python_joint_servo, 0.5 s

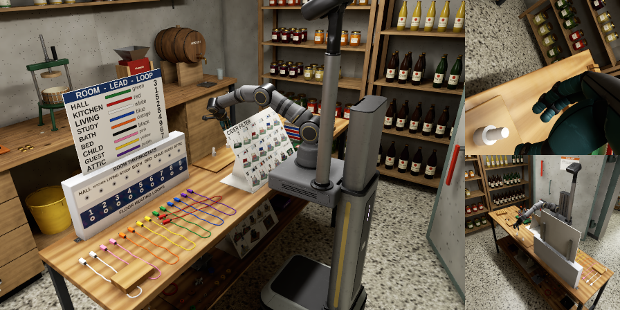R joints -6 54 -5 61 -37 71 86, 593 -79 103, -20 -7 -98, 30 -95 1, 36, tips 13 15 105, 20 63 105, 6 63 105. Torso joints 594. Base. Camera -508 1310 823, 55 -71 -44, -80 -60 -4
arm.servo_j([-0.112, 0.935, -0.095, 1.057, -0.648, 1.240, 1.494])
arm.gripper.move(0.036)
arm.move_thumb(0.013, 0.015, 0.105)
arm.move_index(0.020, 0.063, 0.105)
arm.move_middle(0.006, 0.063, 0.105)
torso.move(0.594)
base.move(0.000, 0.000, 0.000)

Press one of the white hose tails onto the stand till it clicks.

arm.servo_j([-0.112, 0.934, -0.092, 1.088, -0.661, 1.187, 1.478])
arm.move_thumb(0.013, 0.016, 0.105)
arm.move_index(0.020, 0.064, 0.105)
